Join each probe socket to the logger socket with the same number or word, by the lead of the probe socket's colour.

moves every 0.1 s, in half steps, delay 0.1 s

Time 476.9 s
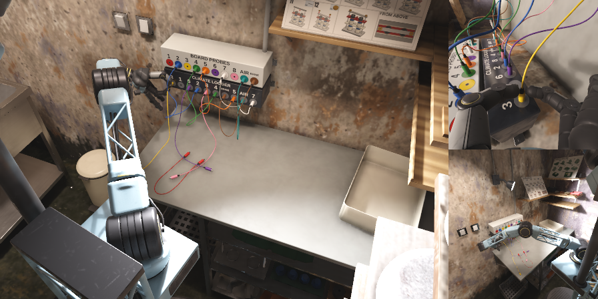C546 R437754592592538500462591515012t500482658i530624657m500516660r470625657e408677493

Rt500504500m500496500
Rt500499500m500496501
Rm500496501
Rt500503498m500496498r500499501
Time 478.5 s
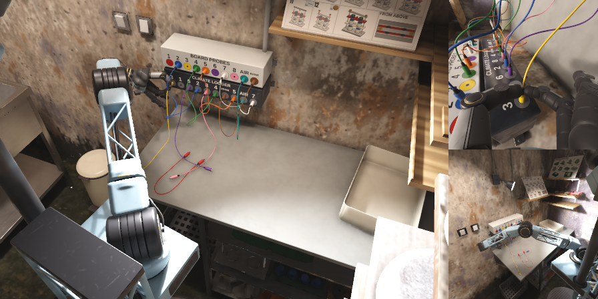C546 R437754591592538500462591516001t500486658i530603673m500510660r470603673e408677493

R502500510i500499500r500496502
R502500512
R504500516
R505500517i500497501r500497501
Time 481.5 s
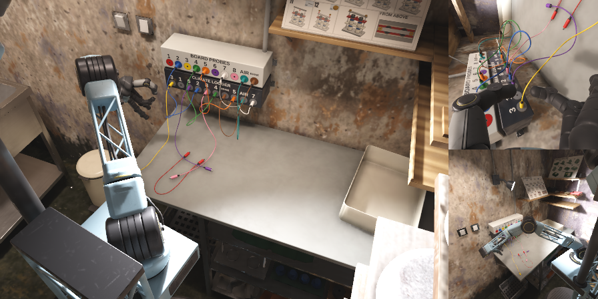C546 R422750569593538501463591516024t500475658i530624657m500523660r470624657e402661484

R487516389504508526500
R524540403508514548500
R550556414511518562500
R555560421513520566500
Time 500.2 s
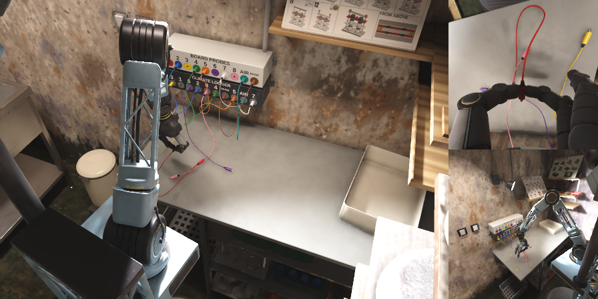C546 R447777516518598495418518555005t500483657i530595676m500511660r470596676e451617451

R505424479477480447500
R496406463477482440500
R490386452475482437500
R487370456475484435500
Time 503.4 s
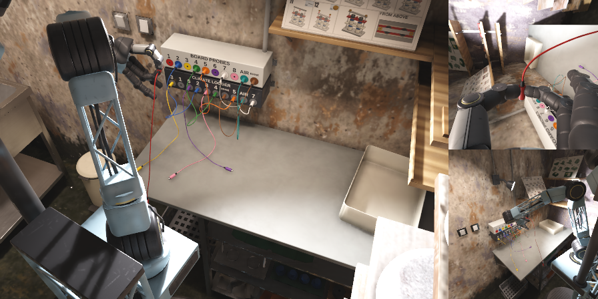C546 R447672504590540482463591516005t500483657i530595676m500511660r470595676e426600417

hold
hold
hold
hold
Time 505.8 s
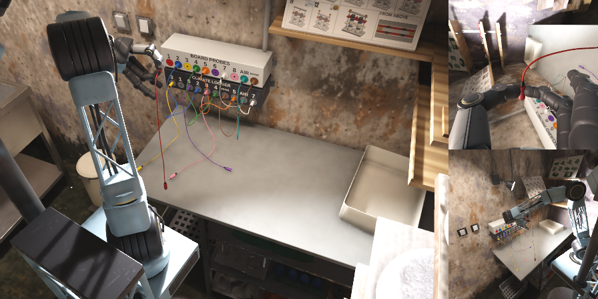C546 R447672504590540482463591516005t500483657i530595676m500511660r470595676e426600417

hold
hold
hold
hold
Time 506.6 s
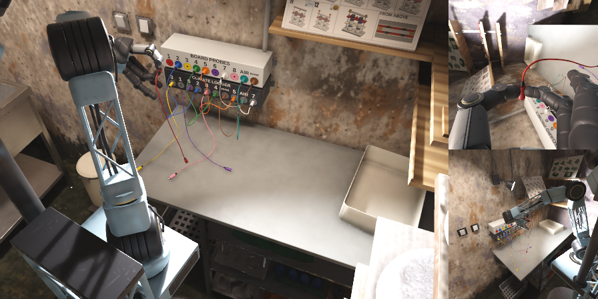C546 R447672504590540482463591516005t500483657i530595676m500511660r470595676e426600417

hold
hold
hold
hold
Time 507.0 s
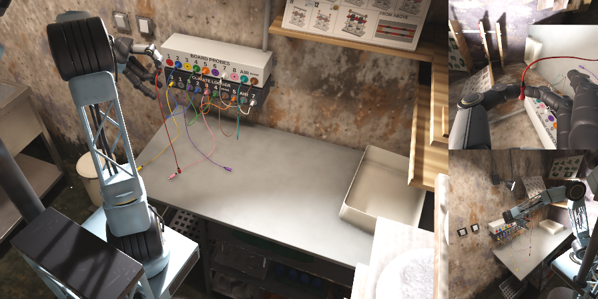C546 R447672504590540482463591516005t500483657i530595676m500511660r470595676e426600417

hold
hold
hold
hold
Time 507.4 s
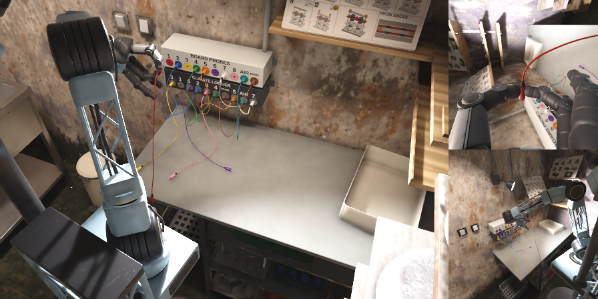C546 R447672504590540482463591516005t500483657i530595676m500511660r470595676e426600417

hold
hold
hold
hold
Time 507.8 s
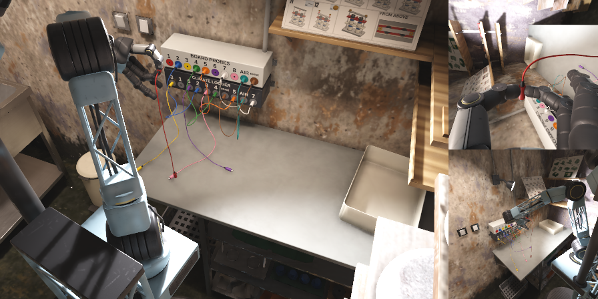C546 R447672504590540482463591516005t500483657i530595676m500511660r470595676e426600417

R515502501
R533504502
R542508503
R543512505
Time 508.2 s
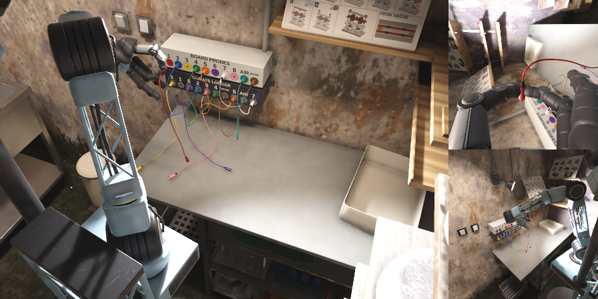C546 R451673504590540482463591516005t500483657i530595676m500511660r470595676e427600417

R540514504
R540514504
R542514503
R542516503
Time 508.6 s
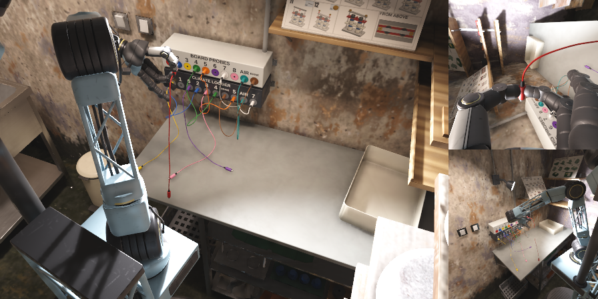C546 R460676505590540481463591516005t500483657i530595676m500511660r470595676e429600417

R540518504
R540520504
R540522504
R540522504
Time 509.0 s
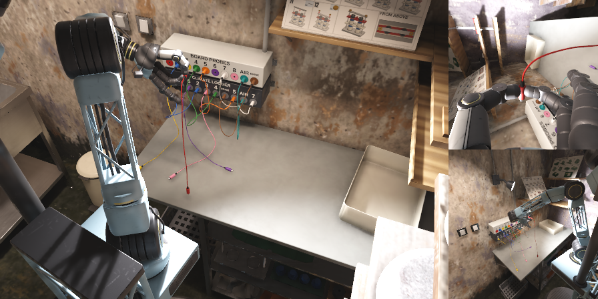C546 R469680506590540481463591516005t500483657i530595676m500511660r470595676e430600417

R539522502
R537522503
R524522501
R509520501
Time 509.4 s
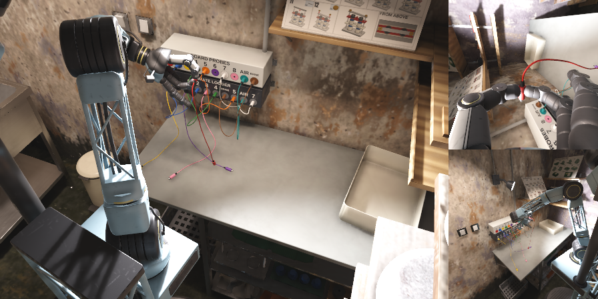C546 R477685506590540481463591516005t500483657i530595676m500511660r470595676e432600419

R500518500
R500518500
R500520500
R500520500
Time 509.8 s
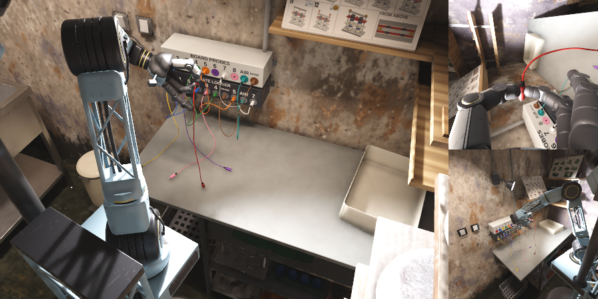C546 R477689506590540482463591516005t500483657i530595676m500511660r470595676e432601421

R500520500
R500522500
R495532504
R487546511
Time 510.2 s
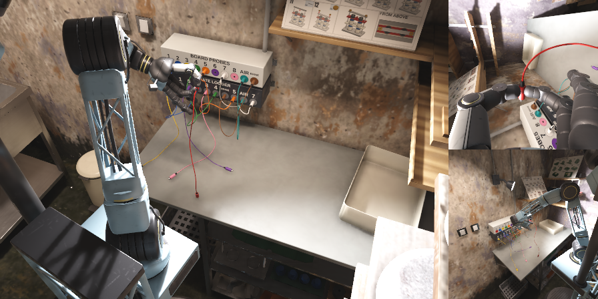C546 R477693506590540482463591516005t500483657i530595676m500511660r470595676e432602423

R473570525
R456590536
R437598548
R424596558
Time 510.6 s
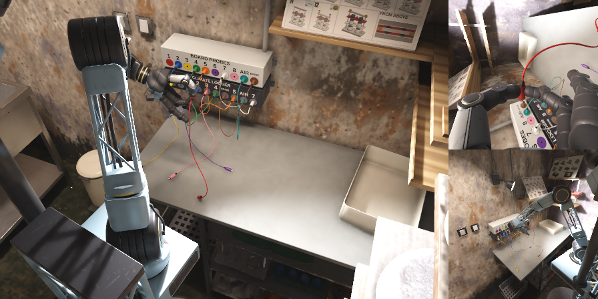C546 R470709512590540481463591516005t500483657i530595676m500511660r470595676e429607435

R413590564
R408582566
R405576569
R406572573
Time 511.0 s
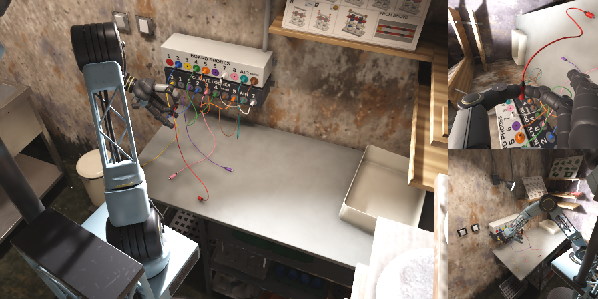C546 R452727526590540481463592516005t500483657i530595676m500511660r470595676e420621455

R408570579
R418568586
R447562600
R483556616
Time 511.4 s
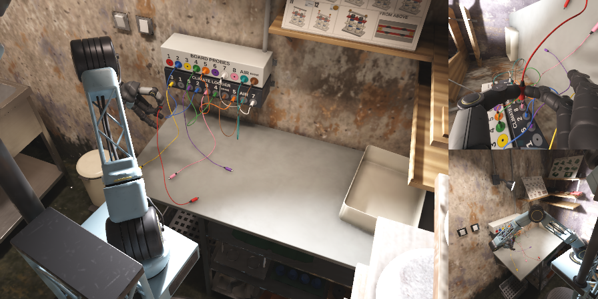C546 R433742543590540481463591516005t500483657i530595676m500511660r470595676e409639471

R516544625
R532530625
R534514609
R530508589
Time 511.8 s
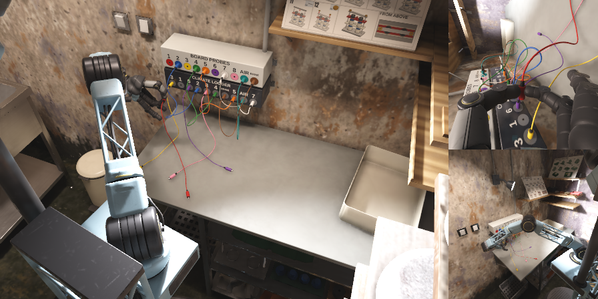C546 R435751568589540480463591516005t500483657i530595676m500511660r470595676e407662486

R525500565
R520496546
R514494525
hold
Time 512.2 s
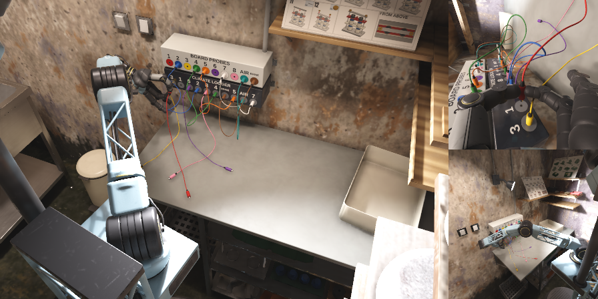C546 R440752580590540481463591516005t500483657i530595676m500511660r470595676e408675492

hold
hold
hold
hold
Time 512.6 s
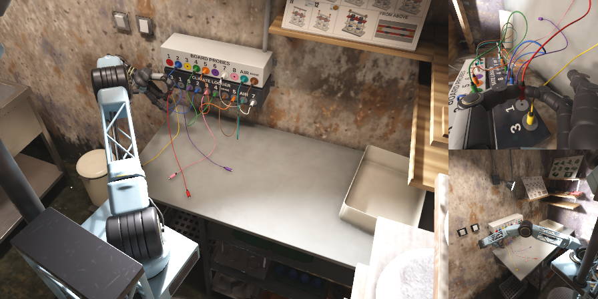C546 R440751581590540482463591516005t500483657i530595676m500511660r470595676e408676492

hold
hold
R500500500
hold
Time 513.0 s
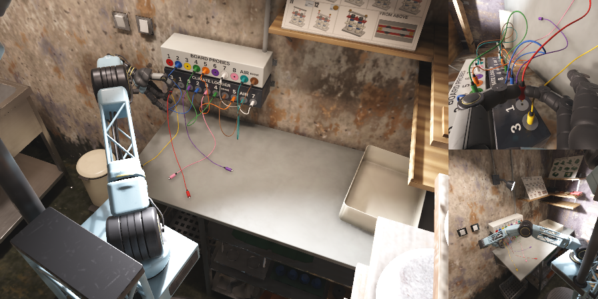C546 R440751581590540482463591516005t500483657i530595676m500511660r470595676e408676492

hold
hold
R508502505
R520506512500498500500
R527510520
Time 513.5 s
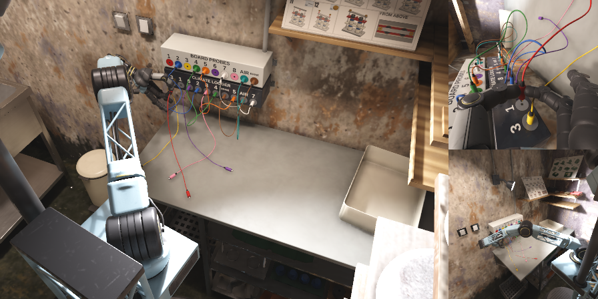C546 R441752582590540482463591516005t500483657i530595676m500511660r470595676e408676493

R528510521
R522508519502500499500
R517504517
R511500513
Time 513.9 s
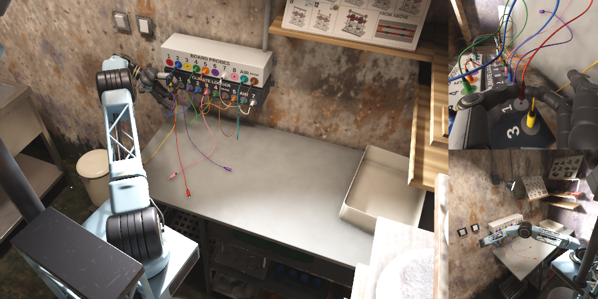C546 R446754586590540483463591516005t500483657i530595676m500511660r470595676e410680494

R508502510
R507502508
R508502505
R510500505
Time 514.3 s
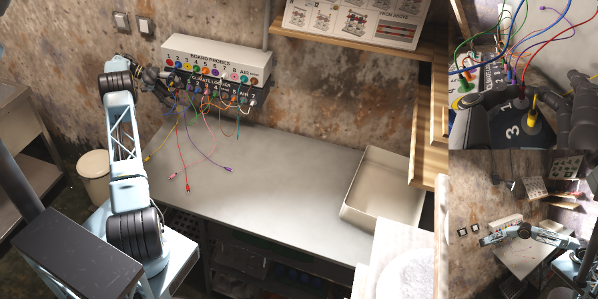C546 R448754588590540483463591516005t500483657i530595676m500511660r470595676e411683495

R508502505
R507500506
R505500507
R504498509502500499500
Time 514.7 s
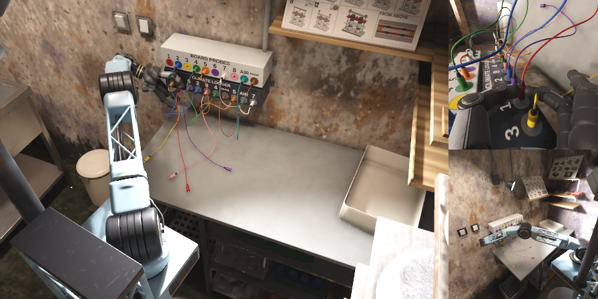C546 R449754589590540484463591516005t500483657i530595676m500511660r470596676e411683496

R502496510502498499500
R499496513502496499500
R497494514504498499500e505506502
Re506510504
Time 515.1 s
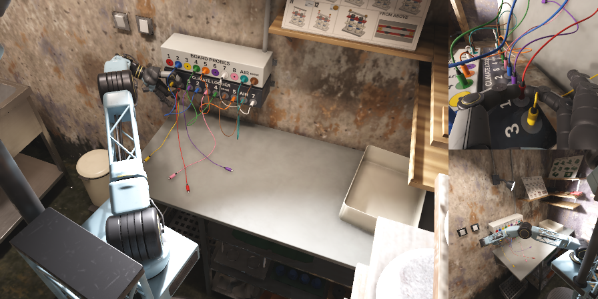C546 R448754590591539487463592515005t500483657i530595676m500511660r470596676e411682495

R502498510
hold
hold
hold
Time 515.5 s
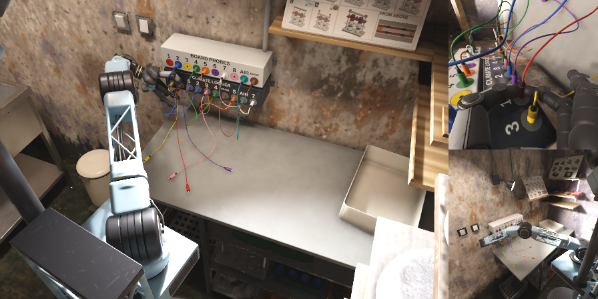C546 R448754590591539487463592515004t500483657i530595676m500511660r470596676e412683496

R501498504500500500500
R500498500r500500499
Rt500513492i500507496m500479485r500504498
Rt500503498i500519490m500496495r500510495
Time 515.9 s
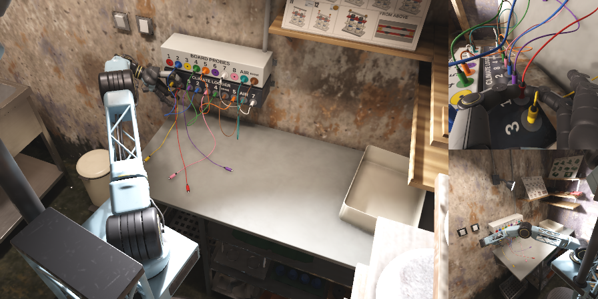C546 R448754590591539488463592515004t500483657i530595676m500511660r470596676e412682495

Rt500495501i500522486m500508500r500517490
Rt500494501i500520486m500510500r500516490
R500500500t500493501i500513489m500510500r500518487
Ri500512490m500508501r500514489
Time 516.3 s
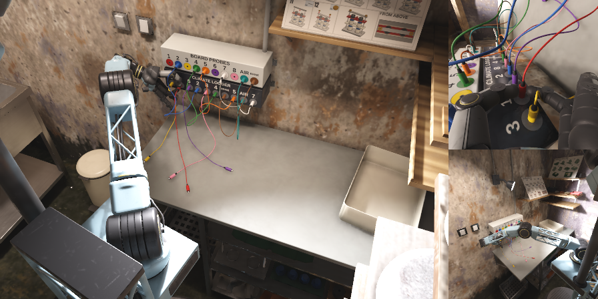C546 R448754590591539487463592515016t500480658i530615665m500518660r470613666e412682495

Rt500498500r500510492
Ri500505496
Rt500501500i500502498
Rm500499500
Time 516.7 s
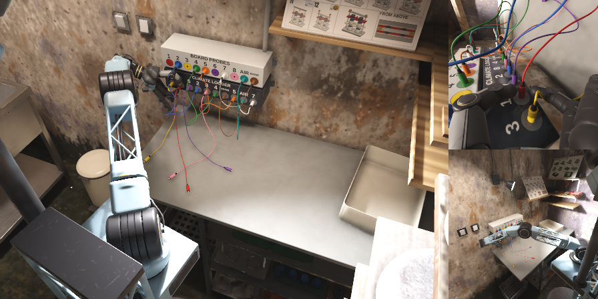C546 R448754590591539487463592515024t500476658i530624657m500524660r470625657e412682495

hold
Rm500498500
R499500498500498500500m500497500
R500500494502494499500
R498498490504492499500
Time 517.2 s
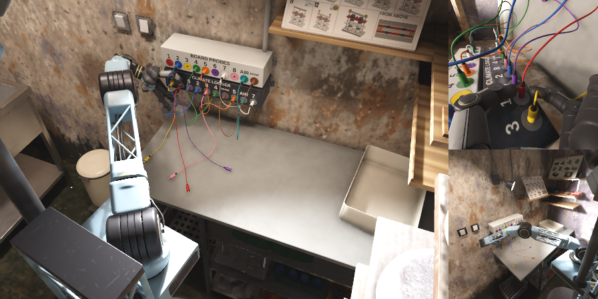C546 R448754590591539488463592515022t500477658i530625657m500522660r470625657e412682495

R497500486504490499500
R496500484504488499500
R496502484504488499500
R498498488504490500500
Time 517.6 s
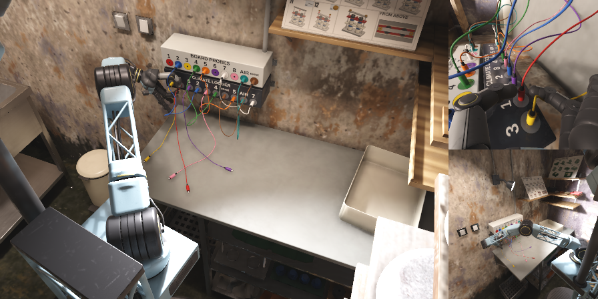C546 R448754588593538495463592515020t500477658i530625657m500521660r470625657e411674492

R499500492
hold
hold
Rt500501500m500498500
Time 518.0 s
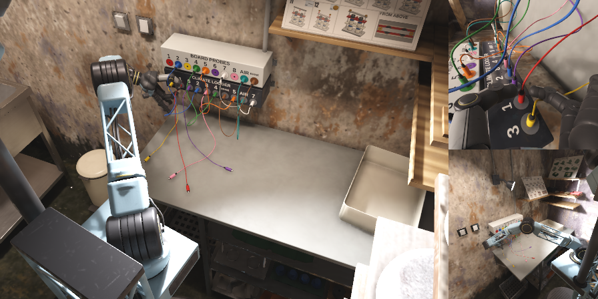C546 R447754586593538500463592515020t500477658i530625657m500521660r470625657e410669490

Rt500504500m500495500
Rm500495500
Rt500504500m500495500
Rt500504500m500495500
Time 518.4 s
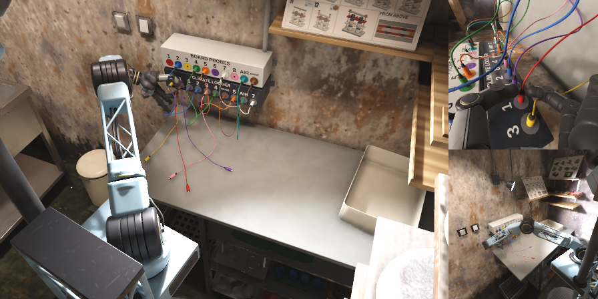C546 R447754586593538500463592515013t500480658i530625657m500517660r470625657e410669490

Rm500495500
Rt500504500m500494500
Rt500504500m500494500
Rt500499500m500494500
